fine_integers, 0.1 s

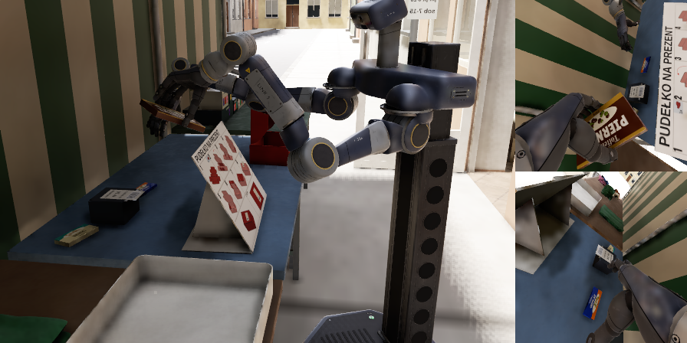R 649 -377 1006, 4 -3 -100, 51 86 0, 96, tips 15 -37 106, 21 129 107, 4 130 108, -12 130 104, -31 125 83. L 654 117 1167, 50 3 -86, -43 87 -22, 80, tips 15 -1 125, 21 -95 126, 4 -96 125, -12 -96 121, -28 -92 108. Base. Camera 714 1291 1398, -21 -93 -31, -97 22 -1
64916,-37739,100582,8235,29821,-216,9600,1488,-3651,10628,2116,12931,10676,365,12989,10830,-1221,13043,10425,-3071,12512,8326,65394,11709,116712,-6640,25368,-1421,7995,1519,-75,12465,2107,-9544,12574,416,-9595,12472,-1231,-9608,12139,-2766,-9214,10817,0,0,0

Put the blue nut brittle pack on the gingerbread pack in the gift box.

64864,-37879,100580,8230,29807,-187,9600,1502,-3601,10681,2110,12946,10666,375,12950,10793,-1221,13045,10419,-3062,12452,8385,65313,11595,116820,-6636,25360,-1411,6490,1429,-1308,12535,2086,-8933,12658,436,-9203,12469,-1187,-9412,12174,-2774,-9228,10849,4310,-1710,3
